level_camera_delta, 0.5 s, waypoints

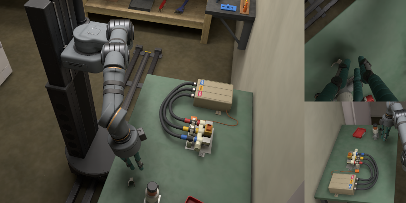R -41 973 586, 22 97 5, 14 -9 99, 24. Camera 1035, 1 73 68, 100 -2 0

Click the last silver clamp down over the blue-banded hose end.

R477514478480477523500
